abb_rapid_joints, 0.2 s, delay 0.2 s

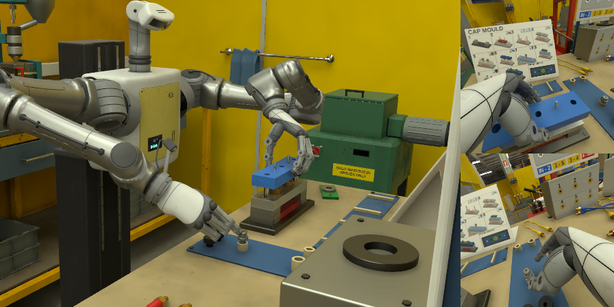R joints 115 116 -134 118 -116 10 -82, 534 -419 64, 45 64 -62, 82 -57 0, 20, tips 14 25 134, 17 76 136, 7 47 80, -11 43 71. L joints 80 27 -49 104 -126 83 -91, 550 -152 126, -4 -47 -88, -100 9 0, 52, tips 13 -16 134, 25 -84 135, 6 -85 135, -12 -85 131. Torso joints 568. Base. Camera 963 -1408 484, -39 89 -24, 91 41 3
T_ROB_R: MoveAbsJ [114.8,116.1,-133.5,118.1,-116.3,10.0,-82.4], vmax, fine, tool0;
T_ROB_R: g_MoveTo 20.2;
T_ROB_R: Set_thumb [14.4,25.1,133.9];
T_ROB_R: Set_index [16.6,75.9,135.8];
T_ROB_R: Set_middle [6.7,47.1,79.9];
T_ROB_R: Set_ring [-10.7,43.5,71.1];
T_ROB_L: MoveAbsJ [80.3,27.4,-48.8,104.1,-125.5,83.0,-90.7], vmax, fine, tool0;
T_ROB_L: g_MoveTo 52.4;
T_ROB_L: Set_thumb [12.9,-15.9,134.0];
T_ROB_L: Set_index [24.5,-84.3,135.3];
T_ROB_L: Set_middle [6.3,-84.8,135.2];
T_ROB_L: Set_ring [-11.8,-84.7,131.1];
Set_torso [567.5];
Set_base [0.0,0.0,0.0];

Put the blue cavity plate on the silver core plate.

T_ROB_R: MoveAbsJ [114.9,116.2,-133.6,118.1,-116.4,10.0,-82.3], vmax, fine, tool0;
T_ROB_R: g_MoveTo 20.3;
T_ROB_R: Set_thumb [14.2,25.1,133.9];
T_ROB_R: Set_index [16.5,76.3,135.8];
T_ROB_R: Set_middle [6.6,47.2,79.8];
T_ROB_R: Set_ring [-10.7,43.8,70.4];
T_ROB_L: MoveAbsJ [79.6,27.5,-49.5,104.5,-126.3,82.4,-90.4], vmax, fine, tool0;
T_ROB_L: g_MoveTo 37.6;
T_ROB_L: Set_thumb [13.9,-45.6,127.2];
T_ROB_L: Set_index [23.7,-68.8,132.5];
T_ROB_L: Set_middle [6.3,-77.1,134.1];
T_ROB_L: Set_ring [-11.9,-80.0,130.3];
Set_base [0.0,0.1,0.0];
